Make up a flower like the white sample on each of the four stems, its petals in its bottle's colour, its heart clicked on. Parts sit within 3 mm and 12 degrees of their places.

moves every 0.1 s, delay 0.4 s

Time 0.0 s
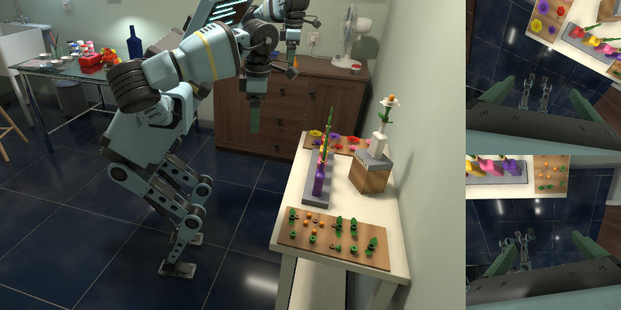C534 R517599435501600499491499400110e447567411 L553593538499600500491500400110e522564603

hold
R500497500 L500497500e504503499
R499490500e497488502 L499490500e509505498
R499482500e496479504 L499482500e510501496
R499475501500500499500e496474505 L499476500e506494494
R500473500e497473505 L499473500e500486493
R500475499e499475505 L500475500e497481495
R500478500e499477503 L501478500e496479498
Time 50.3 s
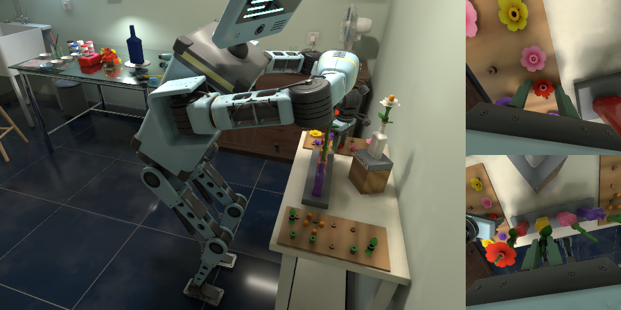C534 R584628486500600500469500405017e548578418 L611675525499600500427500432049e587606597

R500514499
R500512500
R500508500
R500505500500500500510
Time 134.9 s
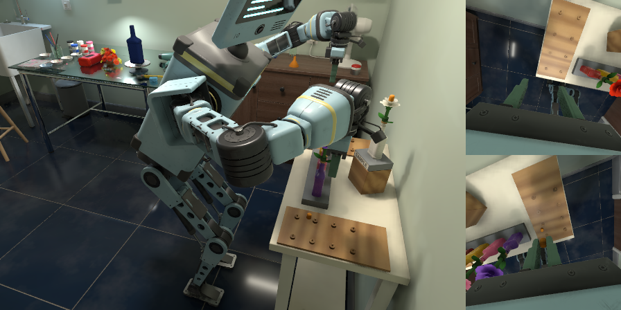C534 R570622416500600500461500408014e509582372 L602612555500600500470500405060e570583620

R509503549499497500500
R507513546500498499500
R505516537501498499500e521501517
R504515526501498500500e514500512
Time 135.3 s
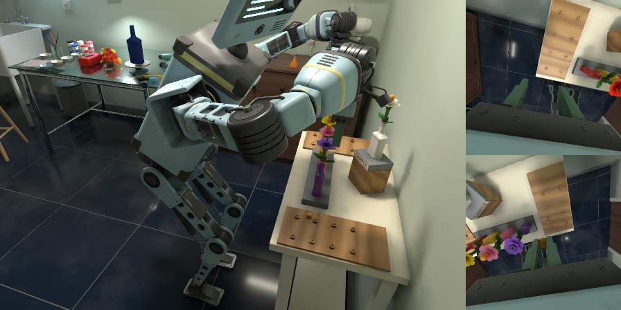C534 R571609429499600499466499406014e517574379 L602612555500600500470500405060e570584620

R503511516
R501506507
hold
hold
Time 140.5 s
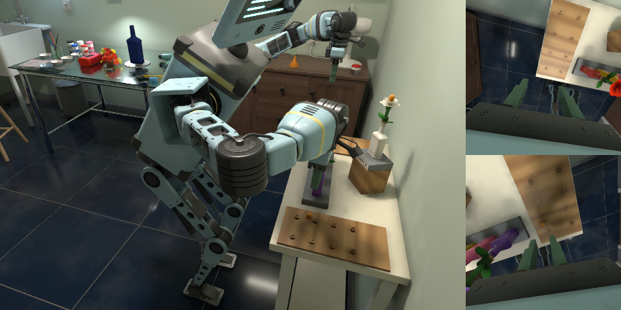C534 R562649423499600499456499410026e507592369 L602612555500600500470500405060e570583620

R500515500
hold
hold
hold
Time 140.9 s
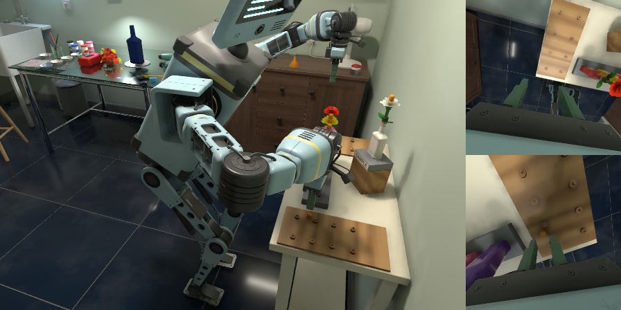C534 R562665423500600500453499412026e508600369 L602612555500600500470500405060e570583620

hold
R500506500e500500500
R500512500e502501501
R500514500
R499513500
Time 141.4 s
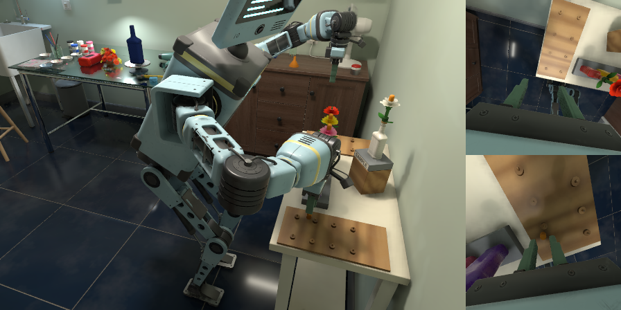C534 R562666423499600500453499412026e508601369 L602612555500600500470500405060e570583620

R500511500
R500509500
R500505500
hold
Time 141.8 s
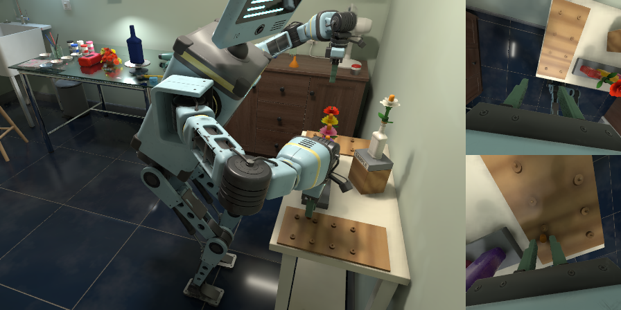C534 R562671423499600500453499412026e508602369 L602612555500600500470500405060e570584620

hold
hold
R500500500500500500475
hold
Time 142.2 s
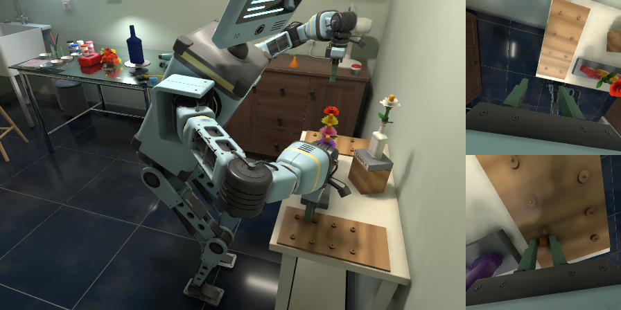C534 R561674423499600500453499412026e509603370 L602612555500600500470500405060e570584620

hold
hold
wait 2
R500496500
R500488500
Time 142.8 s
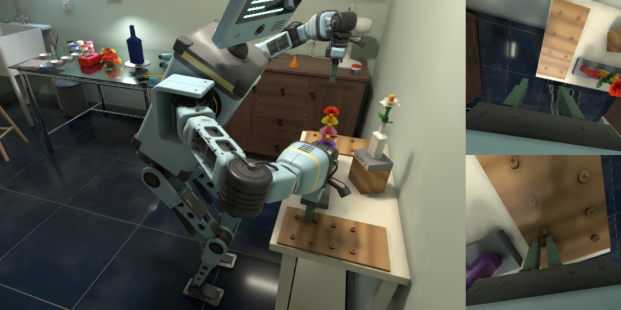C534 R561674423499600500453500412013e508603370 L602612555500600500470500405060e570584620

R500477500
R500465500500499500500
R500455500
R500449501500498500500e497476499
R500445501e499474501
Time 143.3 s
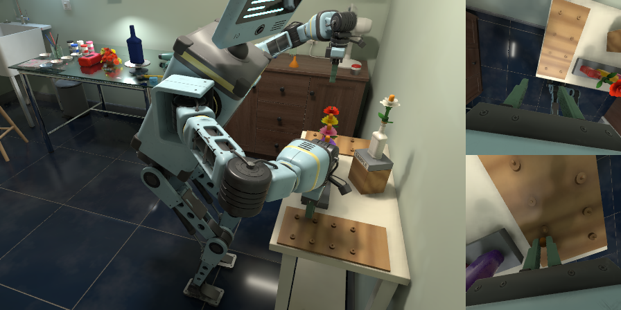C534 R561669423500600500453500412013e508601369 L602612555500600500470500405060e570584620

R500444500500498500500e500475501
R501446502e501476504
R502446504500498501500e505476506
R504448510500498501500e510477509
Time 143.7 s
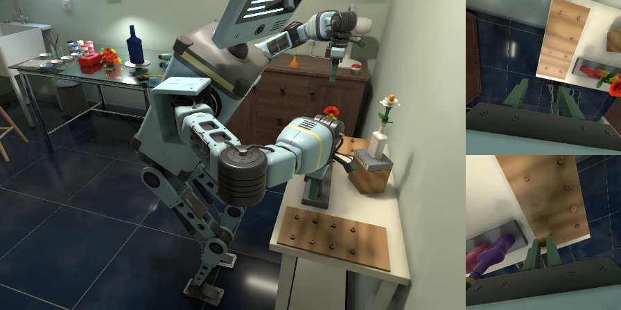C534 R561648423500600500455500411013e507592369 L602612555500600500470500405060e570583620

R508449519500498500500e517473515
R511458529500497500500
R515465538500497500500
R517476545500498500500
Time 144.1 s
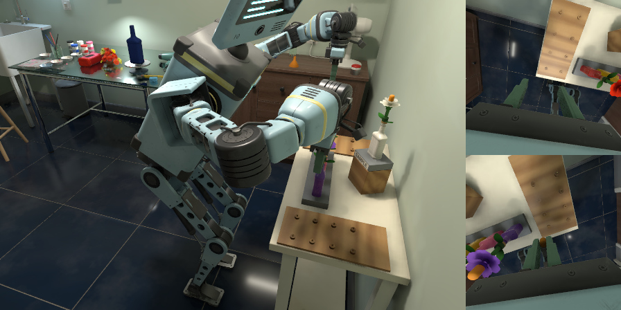C534 R562624425500600500457500410013e508582371 L602612555500600500470500405060e570583620

R519487549499498500500
R520495550500498500500e534487537
R520500551500498499500e532489539
R520502550500498499500e530493540
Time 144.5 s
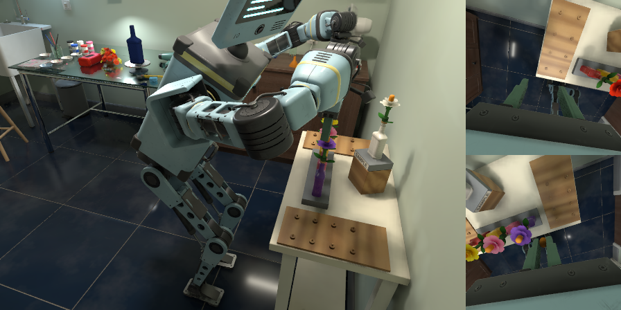C534 R568609440500600500461500408013e521572382 L602612555500600500470500405060e570583620

R520503552e529495543
R520503552500498499500e527497546
R520503551500498499500e523497547
R520503551501498500500e520499548
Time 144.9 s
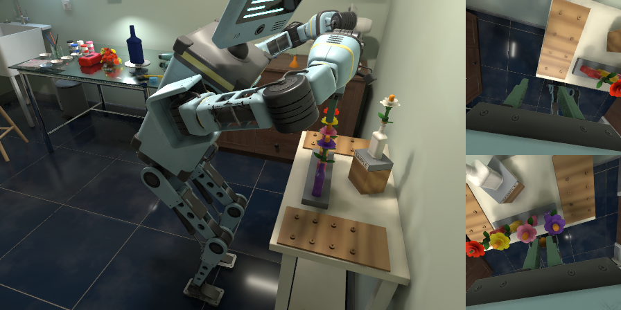C534 R576608462500600499464499407013e535568399 L602612555500600500470500405060e570583620

R520503551501498499500
R519508548500498499500
R516513540500498499500
R512514530
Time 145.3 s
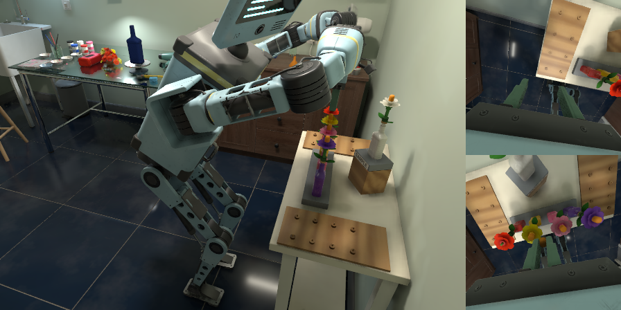C534 R584609484499600499466499406013e545567420 L602612555500600500470500405060e570583620

R508512519
R505508511
hold
hold
